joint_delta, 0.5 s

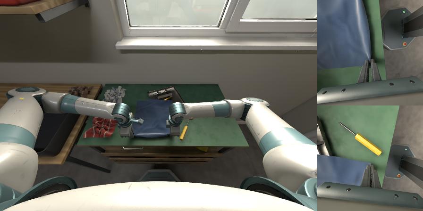R joints 61 30 -92 125 -120 91 6, 406 -86 26, 0 0 -100, -100 1 0, 2. L joints 72 41 -106 131 61 -79 4, 401 173 28, 0 0 -100, -100 0 0, 8. Torso joints 771. Base. Head 0 52. Camera 131 1 689, 61 0 -79, 0 -100 0

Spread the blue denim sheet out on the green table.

R514499512510523513506498 L517502511509524490498499 B500500500 E501500
